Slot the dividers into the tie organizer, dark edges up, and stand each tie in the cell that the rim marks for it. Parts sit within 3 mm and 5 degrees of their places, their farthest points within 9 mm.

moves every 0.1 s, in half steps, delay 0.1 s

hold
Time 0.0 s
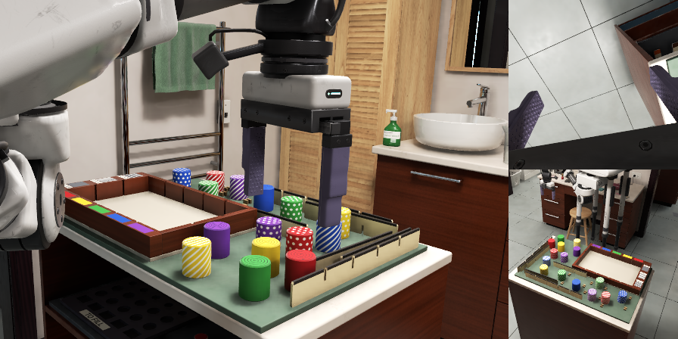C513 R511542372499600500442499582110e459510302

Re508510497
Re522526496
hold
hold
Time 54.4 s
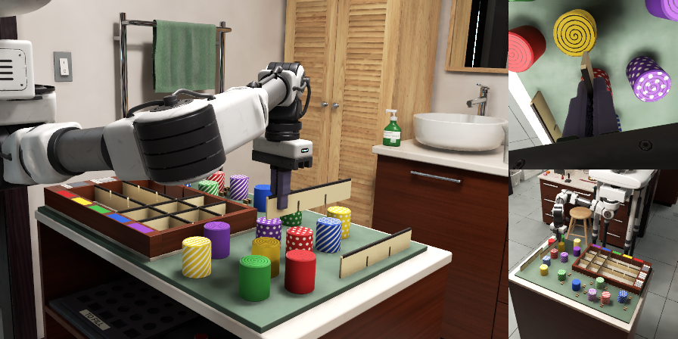C513 R509574484500600500431500573004e482530398

R400502562e517490530
R400500562500498500500e517480534
R397500560e520478544
R399500560e523480552
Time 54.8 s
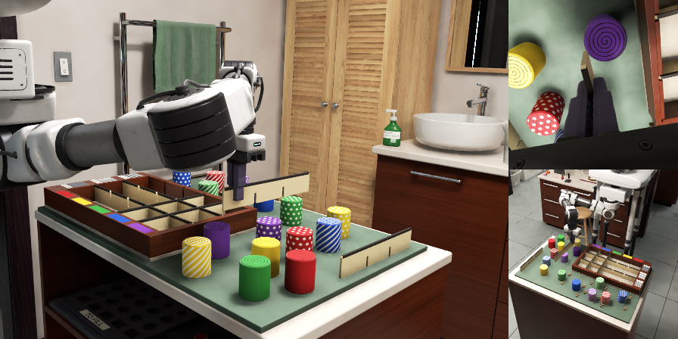C513 R488574496500600500431500572004e485526406

R399500560e524478560
R399500560e525478568
R399500560502498502500e522474578
R401500560
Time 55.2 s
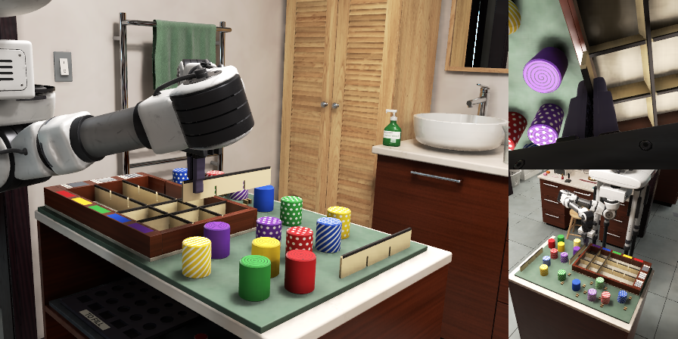C513 R467574507500600499430500572004e490521420

R401500560
R399500560
R399500560500498500500
R399500560e508498622
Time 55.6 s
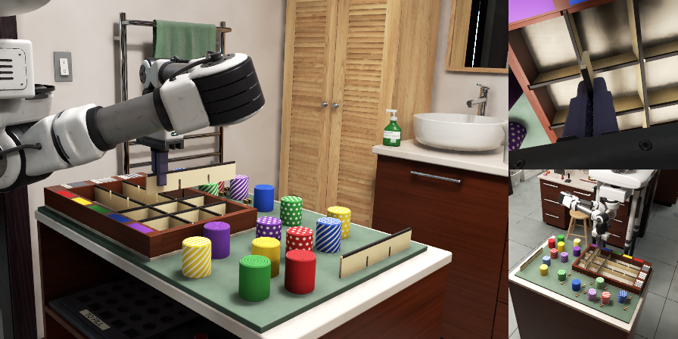C513 R446574519500600499430500571004e493516442

R400502562e500506629
R401510560e488498624
R405522557e475488619
R422534546500498502500e475496597
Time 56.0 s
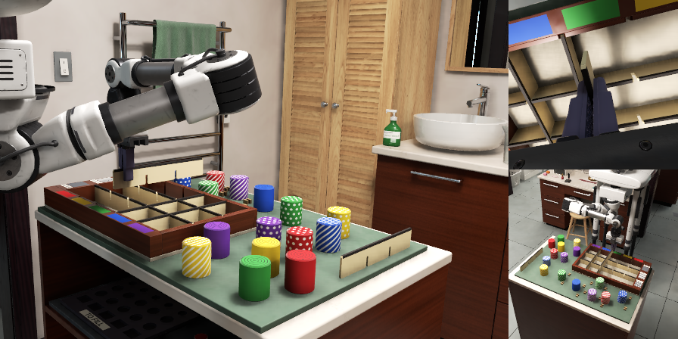C513 R426576531500600499430501571004e490515468

R451542531
R477538514
R492520505502500500500
hold
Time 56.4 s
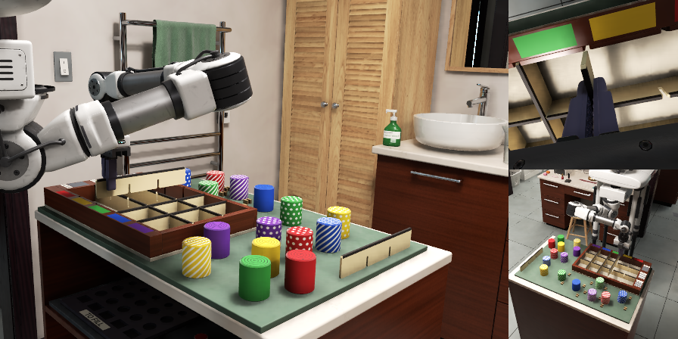C513 R419583535499600499429500571004e488517477

hold
R500504498
R498510498498500502500
R498512498496500504500
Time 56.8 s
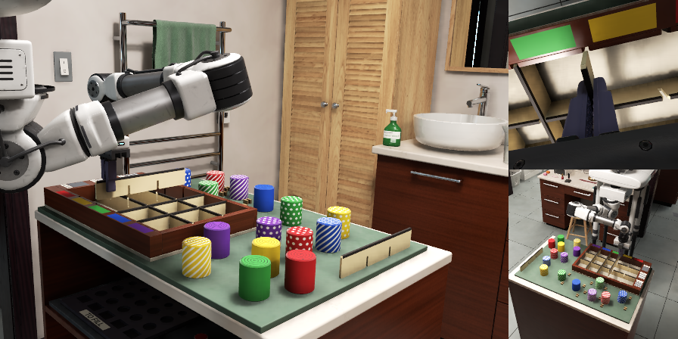C513 R419584535499600499429500571004e488517477

R500510500
R502506502
R504506504
R504508504500500498500
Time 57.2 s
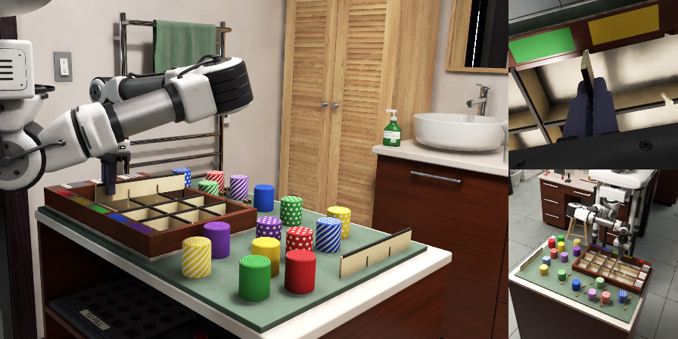C513 R419586535498600498429500571004e489519477

R502512500502500498500
R500514500504500498500
R500516498504500498512
R498510500502500498500
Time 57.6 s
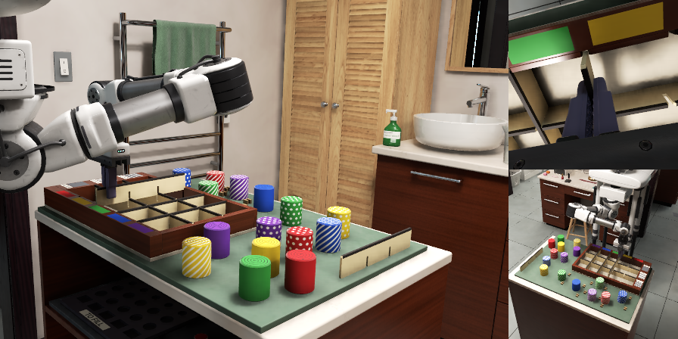C513 R419588535500600501429500571004e488519478

hold
R500502500
hold
hold
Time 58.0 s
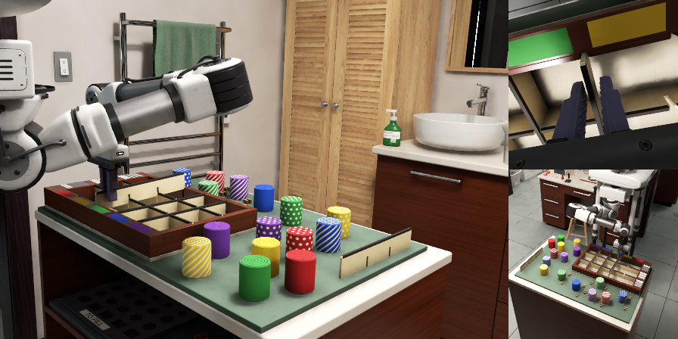C513 R419589535501600501429500571016e488519478

R502500502
R515498515
R531498531
R553498553498500502500e502508500
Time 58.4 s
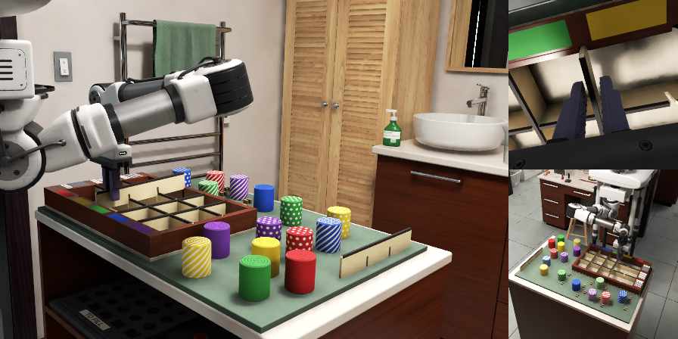C513 R422589538500600501429500571016e489520478

R567498566e502512504
R562498560e499508508
R544500544498500500500
R524500524
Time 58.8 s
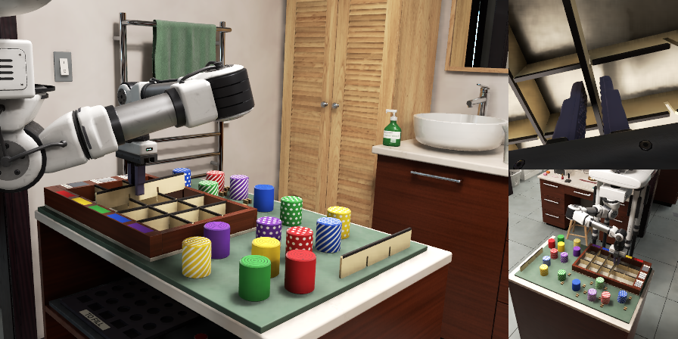C513 R433588550499600499429500570016e489522479

hold
hold
R500498500502500500485
hold
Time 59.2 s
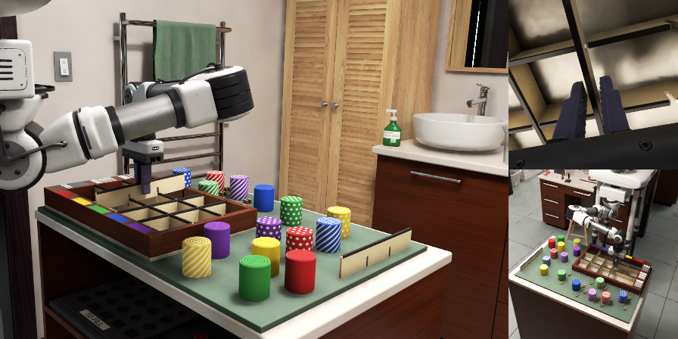C513 R435588551499600499429500570016e489522479

R500500500
hold
hold
hold
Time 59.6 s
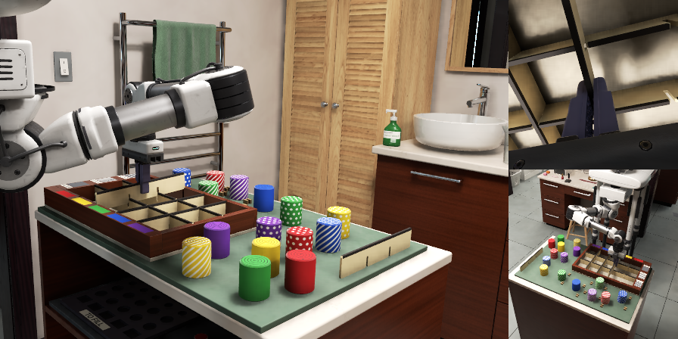C513 R435588551499600500429499570004e489522479

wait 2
R500508500494500505500
R498516500491500509500
R500524500
R500528500
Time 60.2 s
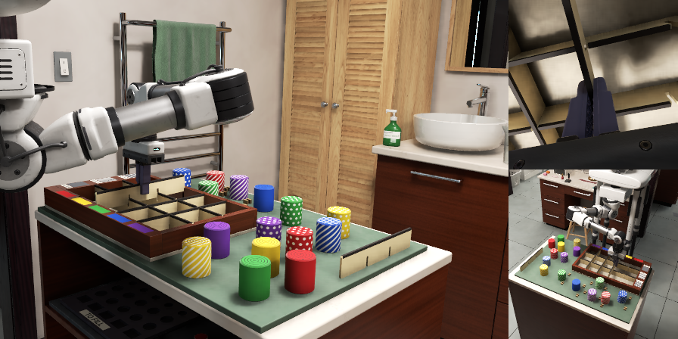C513 R435590551495600496429500570004e489525480

R500532500
R500532500
R500528500
R500522500
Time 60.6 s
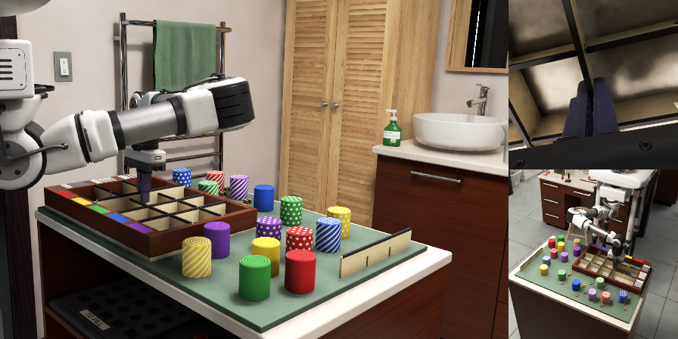C513 R435595551495600496429499571004e490528480

hold
hold
R500502500
hold
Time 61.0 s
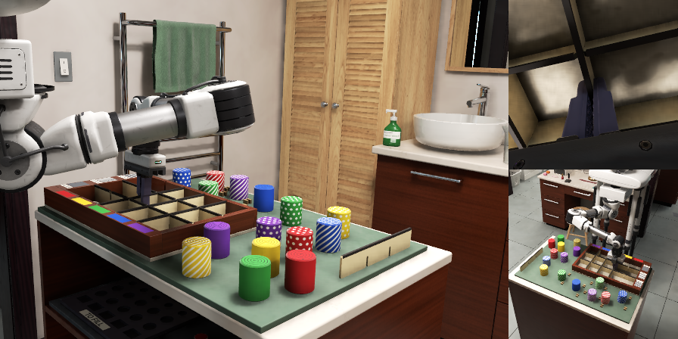C513 R435597551495600496429499570004e490528480

hold
hold
R500500500
hold
hold
hold
R500500500500500500519
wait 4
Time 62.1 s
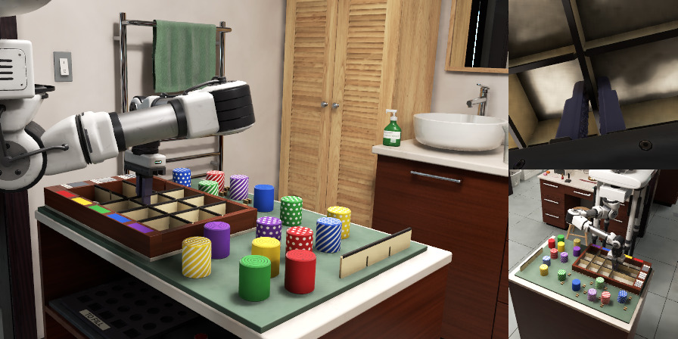C513 R435597551495600496429499570023e490528480

hold
hold
R500488500
R500468500500500500504
R506438497
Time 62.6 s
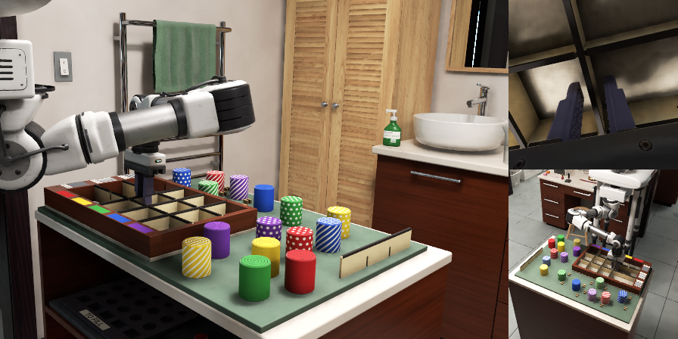C513 R435594551495600496429499570023e490527480

R513412493e496458480
R534406483e502456460
R563420470e510470439
R588450457e517486422
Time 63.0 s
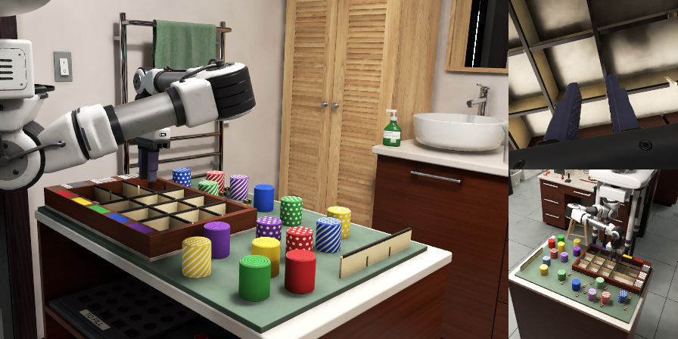C513 R442576548496600497429499570027e491519472

R600478450e518500414
R603494448500500498500e518510412
R603500448e514514414
R603500448502500498500e508512419
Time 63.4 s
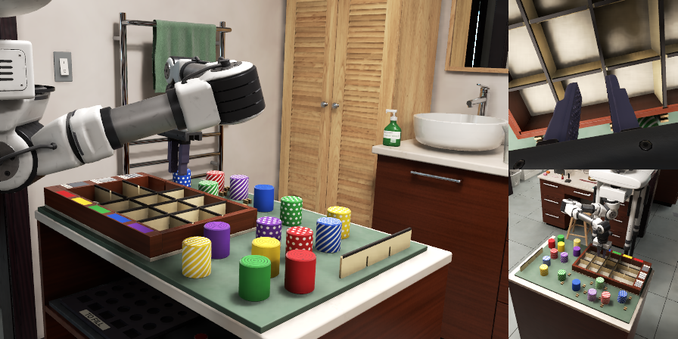C513 R463573538496600497429499570027e494521454

R605500448e505514423
R605500448e501514430
R606502450e500516434
R605502448500500498500e496512442
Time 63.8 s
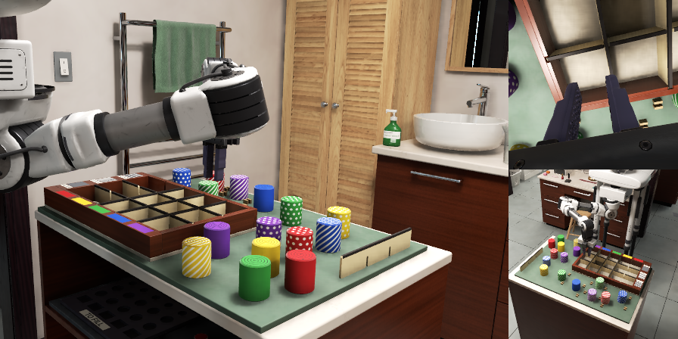C513 R484573528496600498429499570027e495524439

R605500448e495510448
R603500448e496514456
R604500450502500498500e494510460
R605500448
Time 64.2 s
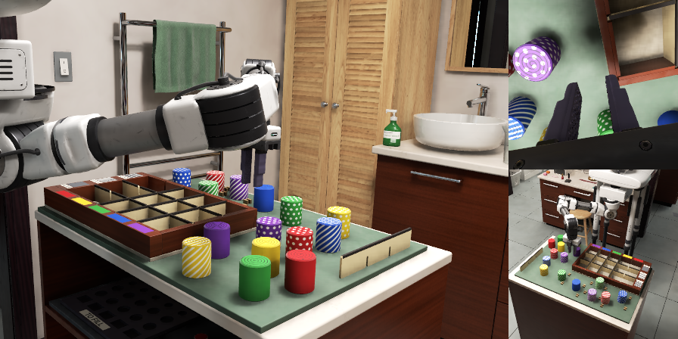C513 R506573518497600499429499570027e494527429

R605500448
R603500448e498510484
R603502448500500498500e499504490
R605500448e500502496
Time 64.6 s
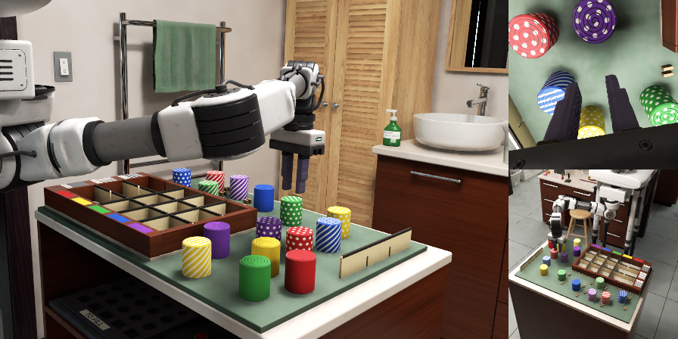C513 R528573507498600500429499570027e493528425

R605500448e500504502
R604502450502502498500e503504510
R604508450e506508518
R600524452e506516522
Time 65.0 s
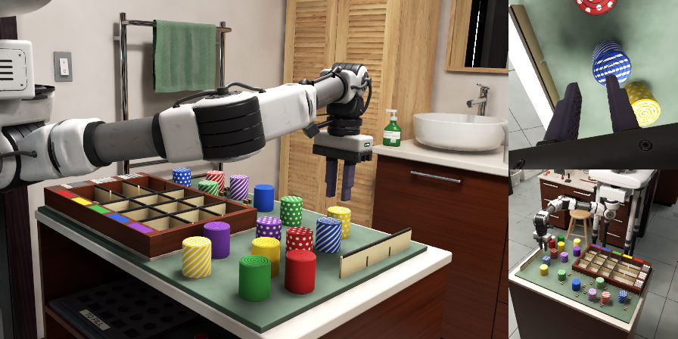C513 R550574497498600501429498571027e494530427

R590544457500500496500e513524529
R567558469e508530519
R539560484e505528510
R514544497e504522504
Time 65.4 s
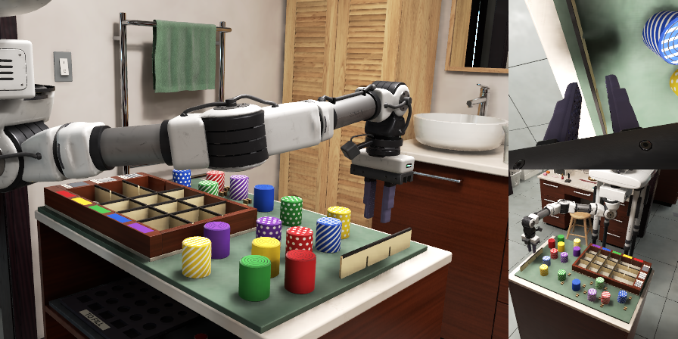C513 R565584490499600501429499571027e496535431

R504520500
hold
hold
R498502502
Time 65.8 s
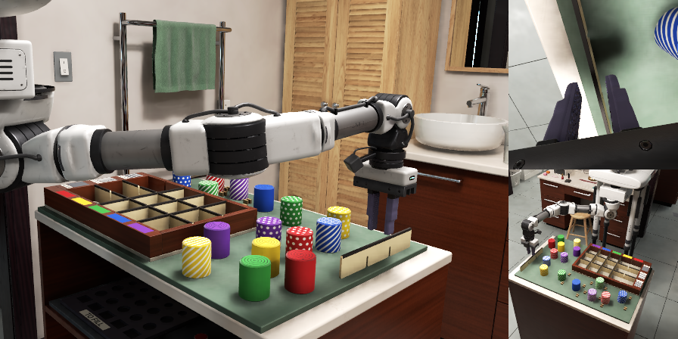C513 R565586490500600501429499571027e496537431

R500512502
R500526502
R500542502
R500550502
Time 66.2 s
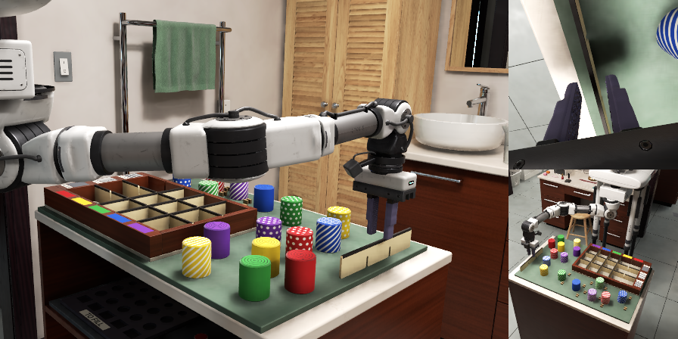C513 R565591490500600501429499571027e496539431

R500544500
R498530500
R500514500
hold
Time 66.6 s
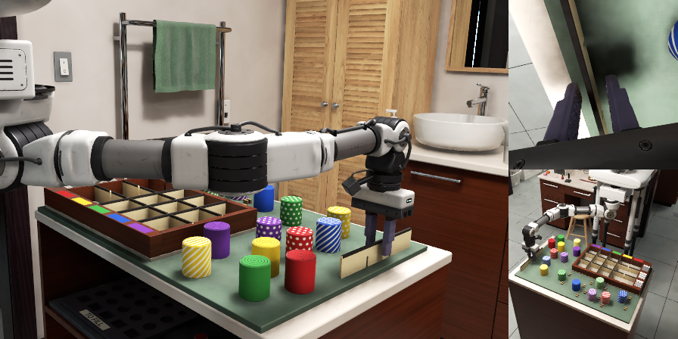C513 R565598490500600501429499571027e496543431

hold
R500500500500500500474
hold
hold
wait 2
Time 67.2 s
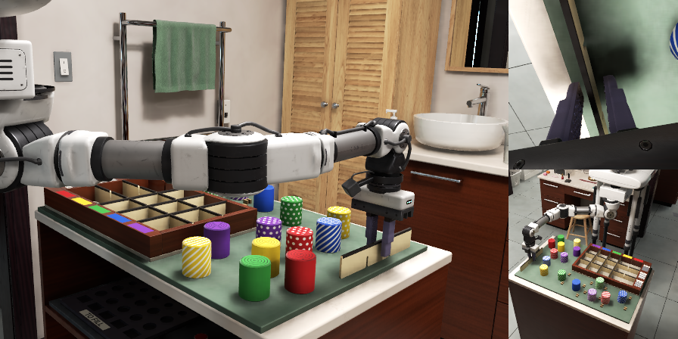C513 R565598490500600501429499571008e496543431

hold
R500496500
R498476500e500484500
R494452503e498470498
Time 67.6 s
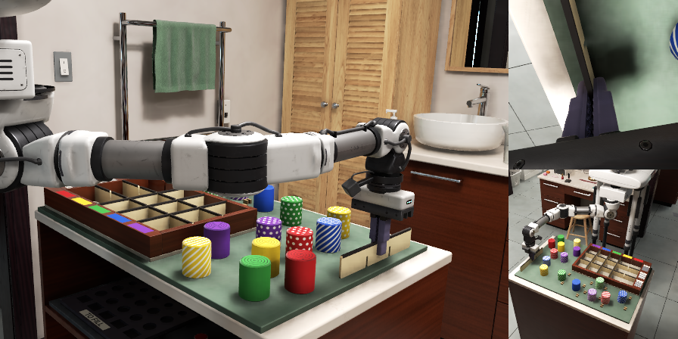C513 R565597490500600501429499571004e496542431

R481426510e495458494
R462414520e495456492
R437420534e492460485
R418442544e492468483
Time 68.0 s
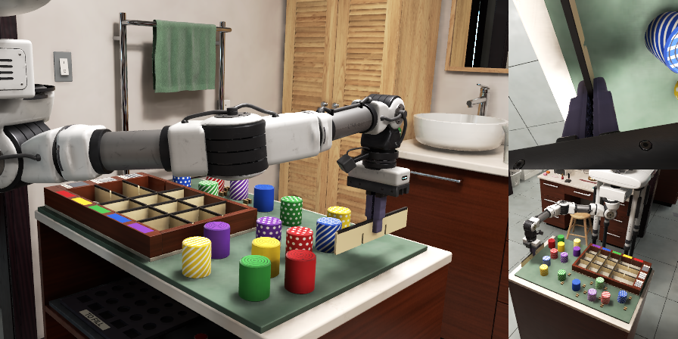C513 R560582493500600501429500571004e495534429

R405466553e492478483
R401484556e495486488
R397494556e497494492
R397498556e500498500
